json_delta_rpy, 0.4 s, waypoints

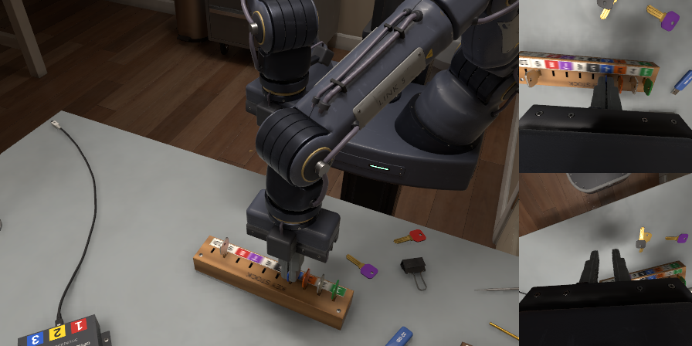R 382 -65 120, 0 0 -100, 23 97 0, 20. L 543 22 60, -1 1 -100, 0 100 1, 1. Camera 924 170 609, -66 -34 -67, -44 90 -1

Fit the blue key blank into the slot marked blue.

{"right": {"position": {"x": 0.0, "y": -0.1, "z": -0.1}, "rotation": {"roll": 0.0, "pitch": 0.1, "yaw": 0.1}}, "left": {"position": {"x": 0.0, "y": -0.5, "z": 0.1}, "rotation": {"roll": -0.1, "pitch": -0.1, "yaw": 0.0}, "grip": 0.13}}
